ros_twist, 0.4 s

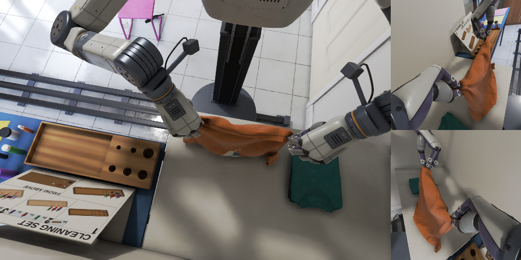R 406 -85 336, -19 20 -96, 77 64 -2, 0, tips 14 41 124, 22 51 126, 3 51 126, -13 47 122, -28 49 109. L 408 166 337, -18 -20 -96, -76 65 1, 0, tips 15 -39 125, 22 -52 126, 6 -52 126, -13 -47 121, -28 -49 109. Base. Camera 600 -39 893, -29 -8 -95, -19 98 -2

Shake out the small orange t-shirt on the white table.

right_twist: {linear: {x: -0.096, y: 0.002, z: 0.094}, angular: {x: 0.07, y: 0.17, z: 0.22}}
right_gripper: {position: 0.000}
right_thumb: {thumb_x: 0.000, thumb_y: 0.000, thumb_z: 0.000}
right_index: {index_x: 0.000, index_y: 0.000, index_z: 0.000}
right_middle: {middle_x: 0.000, middle_y: 0.000, middle_z: 0.000}
right_ring: {ring_x: 0.000, ring_y: 0.000, ring_z: 0.000}
right_little: {little_x: 0.000, little_y: 0.000, little_z: 0.000}
left_twist: {linear: {x: -0.097, y: 0.002, z: 0.095}, angular: {x: -0.09, y: 0.19, z: -0.23}}
left_gripper: {position: 0.000}
left_thumb: {thumb_x: 0.000, thumb_y: 0.000, thumb_z: 0.000}
left_index: {index_x: 0.000, index_y: 0.000, index_z: 0.000}
left_middle: {middle_x: 0.000, middle_y: 0.000, middle_z: 0.000}
left_ring: {ring_x: 0.000, ring_y: 0.000, ring_z: 0.000}
left_little: {little_x: 0.000, little_y: 0.000, little_z: 0.000}
cmd_vel: {linear: {x: 0.000, y: 0.000}, angular: {z: 0.000}}
